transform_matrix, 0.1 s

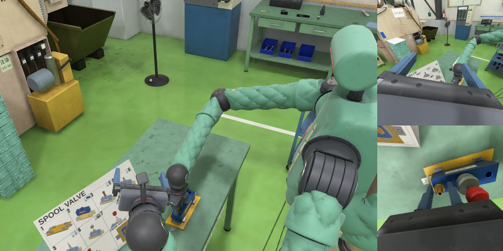R 570 180 80, 0 0 -100, -1 -100 0, 35. L 533 458 567, 59 -78 -19, -80 -54 -27, 110. Base. Camera 174 921 1169, 34 -72 -60, -90 -43 1
right matrix: 1.000 -0.015 -0.002 0.570 -0.015 -1.000 -0.001 0.180 -0.002 0.001 -1.000 0.080; gripper: 0.035
left matrix: -0.111 -0.797 0.594 0.533 -0.311 -0.540 -0.782 0.458 0.944 -0.272 -0.188 0.567; gripper: 0.110
base: 0.000 0.000 0.000

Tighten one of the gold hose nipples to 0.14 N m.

right matrix: 0.898 0.441 -0.004 0.570 0.441 -0.898 0.005 0.180 -0.002 -0.007 -1.000 0.080
left matrix: -0.111 -0.797 0.594 0.533 -0.312 -0.539 -0.782 0.458 0.944 -0.272 -0.188 0.567
